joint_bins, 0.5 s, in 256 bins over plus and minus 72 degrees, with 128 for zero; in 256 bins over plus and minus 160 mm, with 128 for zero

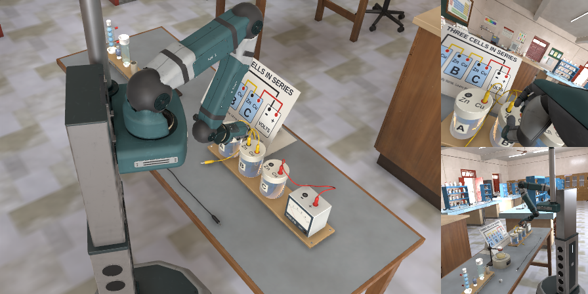R joints -30 69 140 -84 23, 366 206 174, 17 36 -91, 95 19 25, 12, tips 18 28 107, 18 66 108, 6 44 74. Torso joints 888. Base. Camera -8 -966 1293, 19 70 -69, 97 -22 5

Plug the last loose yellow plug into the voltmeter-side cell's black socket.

110 129 122 147 99 32 128 128 128 128 128 128 128 128 128 128 128 128 128
